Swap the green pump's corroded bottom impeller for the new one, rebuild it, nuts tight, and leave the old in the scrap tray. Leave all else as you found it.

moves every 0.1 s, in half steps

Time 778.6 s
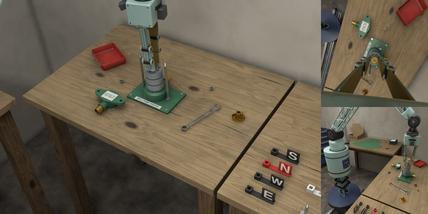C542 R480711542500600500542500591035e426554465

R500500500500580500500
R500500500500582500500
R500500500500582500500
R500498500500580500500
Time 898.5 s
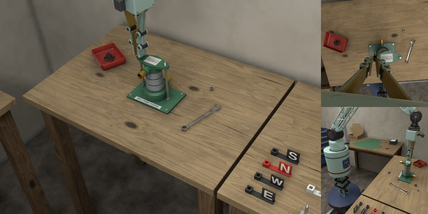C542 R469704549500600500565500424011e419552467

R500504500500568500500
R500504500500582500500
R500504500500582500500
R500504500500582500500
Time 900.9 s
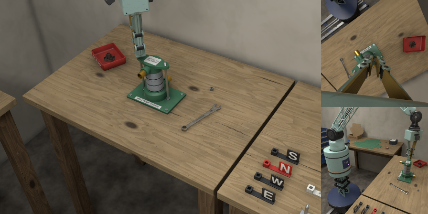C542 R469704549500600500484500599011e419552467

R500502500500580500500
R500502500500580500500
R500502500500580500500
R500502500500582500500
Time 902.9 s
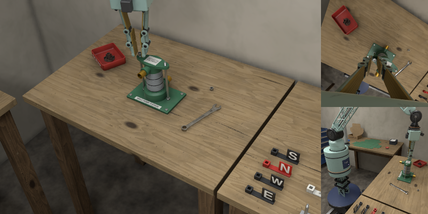C542 R469704549500600500598500480022e419551467

R500500500500426500500
R500500500500418500500
R500500500500418500500
R500500500500418500500
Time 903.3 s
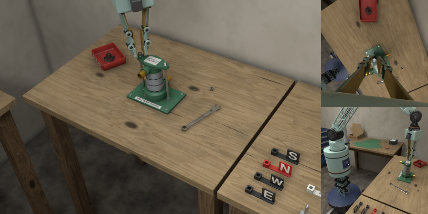C542 R469704549500600500592500539022e419551466

R500500500500418500500
R500500500500418500500
R500500500500418500500
R500500500500418500500
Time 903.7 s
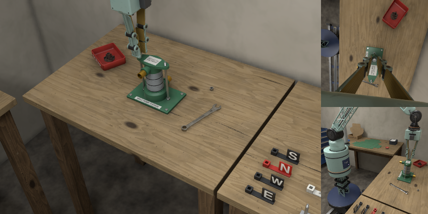C542 R469704549500600501552499586022e419551466

R500500500498418500500
R500500500498418500500
R500502502500420500500
R500500500500420500500
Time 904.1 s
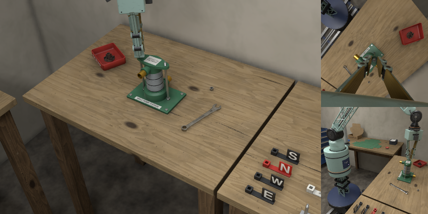C542 R469704549500600500493500600022e419551467

R500500500500418500500
R500500500500418500500
R502500500500418500500
R500500500500418500500
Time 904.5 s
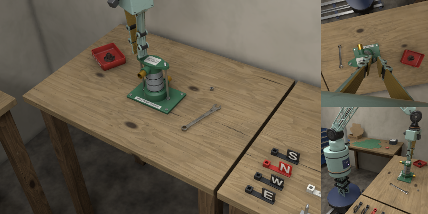C542 R469704549500600500436500577022e419551467

R500500500500418500500
R500500500500418500500
R500500500500418500500
R500500500500418500500
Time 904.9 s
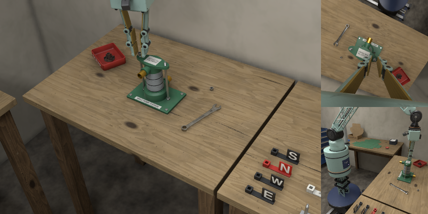C542 R469704549500600500403500525022e419551467

R500500500500420500500
R500500500500420500500
R500500500500418500500
R500500500500418500500
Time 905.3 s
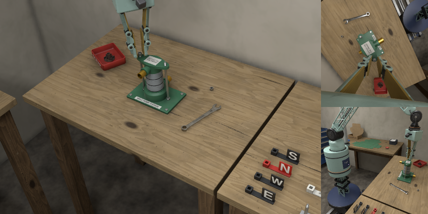C542 R469704549500600500407500464022e419552467

R500500500500418500500
R500500500500418500500
R500500500500418500500
R500500500500420500500
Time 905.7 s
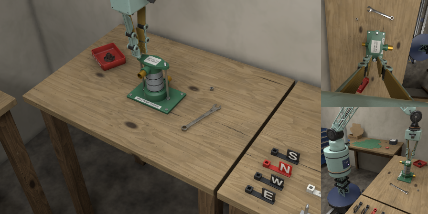C542 R469704549500600500445500417022e419552467

R500500500500420500500
R500500500500418500500
R500500500500418500500
R500500500500420500500
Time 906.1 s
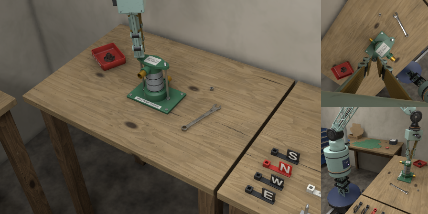C542 R469704549500600500503500400022e419552467

R500500500500444500500
R500500500500476500500
hold
hold
R500500500500500500478
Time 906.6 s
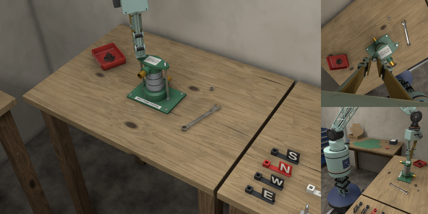C542 R469704549500600500521500402022e419552467

hold
hold
hold
hold
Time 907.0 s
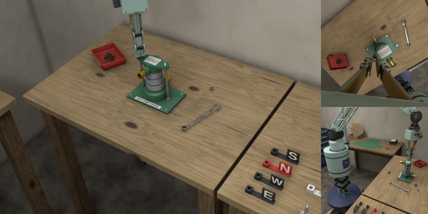C542 R469704549500600500521500402012e419552467

hold
R500500500500512500500
R500500500500542500500
R500500500500570500500
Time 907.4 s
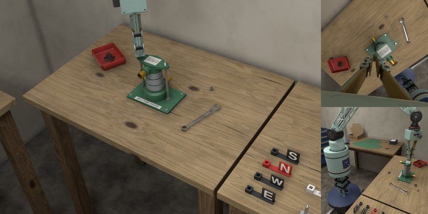C542 R469704549500600500508500400011e419552467

R500500500500580500500
R500500500500580500500
R500500500500582500500
R500500500500582500500
